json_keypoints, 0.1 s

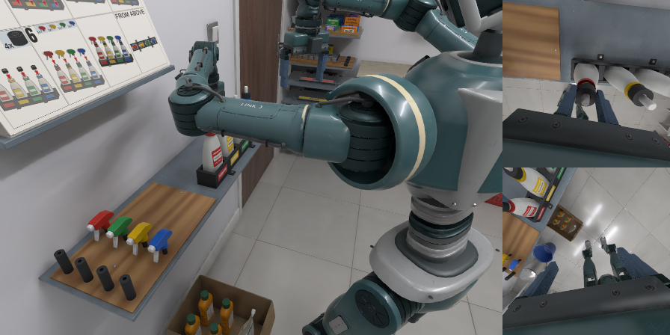R 411 68 355, 0 0 -100, 0 -100 0, 110. L 567 289 206, 1 1 -100, 53 -85 -1, 34. Base. Camera -226 581 611, 72 -40 -56, -48 -88 1
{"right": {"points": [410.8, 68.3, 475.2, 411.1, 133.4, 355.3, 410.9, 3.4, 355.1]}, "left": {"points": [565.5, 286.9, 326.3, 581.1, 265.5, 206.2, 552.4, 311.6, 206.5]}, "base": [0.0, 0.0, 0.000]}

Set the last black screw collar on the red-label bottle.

{"right": {"points": [410.9, 68.4, 475.1, 411.1, 133.6, 355.2, 410.9, 3.6, 355.1]}, "left": {"points": [566.0, 288.1, 324.3, 567.3, 266.7, 204.1, 564.6, 312.6, 204.7]}, "base": [0.1, -0.1, 0.000]}
